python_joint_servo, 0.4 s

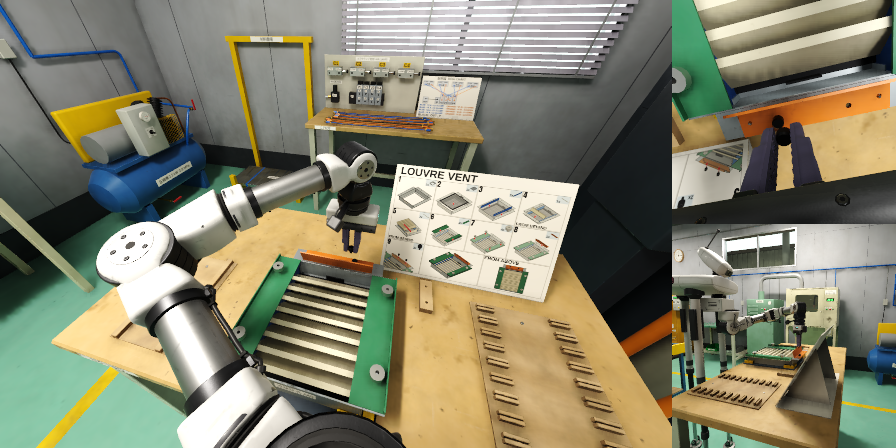R joints -52 100 78 111 76 97 134, 687 -38 127, 0 0 -100, 26 97 0, 14. Torso joints 547. Base. Head 0 39. Camera 256 0 549, 78 0 -63, 0 -100 0
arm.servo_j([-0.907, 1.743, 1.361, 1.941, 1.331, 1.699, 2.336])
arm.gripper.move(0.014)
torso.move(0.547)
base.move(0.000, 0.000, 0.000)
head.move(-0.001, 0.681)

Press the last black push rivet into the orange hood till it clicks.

arm.servo_j([-1.004, 1.714, 1.412, 1.847, 1.392, 1.682, 2.538])
arm.gripper.move(0.000)
